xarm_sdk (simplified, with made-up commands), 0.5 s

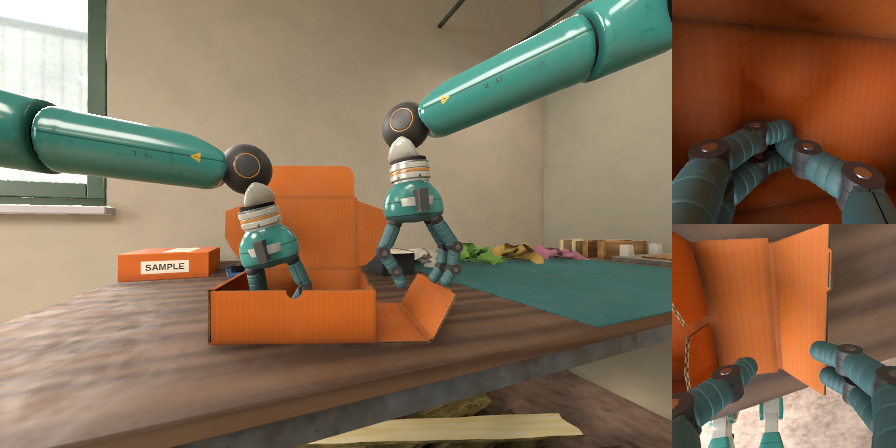R 533 -130 80, 1 -9 -100, 2 -100 9, 44, tips 0 -29 146, 12 28 146, -12 36 147. L 544 78 16, 15 -23 -96, -1 -97 23, 0, tips 0 2 143, 12 -2 144, -12 1 143. Base. Head 0 0. Camera 181 0 161, 100 0 0, 0 -100 0
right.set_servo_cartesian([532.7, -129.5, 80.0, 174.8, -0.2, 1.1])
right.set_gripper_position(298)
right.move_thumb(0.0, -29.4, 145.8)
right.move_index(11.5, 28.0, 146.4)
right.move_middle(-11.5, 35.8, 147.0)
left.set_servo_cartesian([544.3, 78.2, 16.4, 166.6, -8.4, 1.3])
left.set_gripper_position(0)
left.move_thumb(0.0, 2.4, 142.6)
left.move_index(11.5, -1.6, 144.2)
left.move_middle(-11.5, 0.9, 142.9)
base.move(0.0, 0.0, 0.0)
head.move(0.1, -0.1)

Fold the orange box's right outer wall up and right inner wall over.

right.set_servo_cartesian([534.7, -125.0, 76.1, 175.2, -0.3, 1.1])
right.set_gripper_position(213)
right.move_thumb(0.0, -30.2, 145.6)
right.move_index(11.5, 28.3, 146.4)
right.move_middle(-11.5, 10.5, 141.8)
left.set_servo_cartesian([543.2, 79.5, -0.4, 167.4, -7.9, 1.3])
left.move_thumb(0.0, -14.8, 133.1)
left.move_index(11.5, 10.1, 138.3)
left.move_middle(-11.5, 12.6, 138.1)
base.move(0.0, 0.1, 0.0)
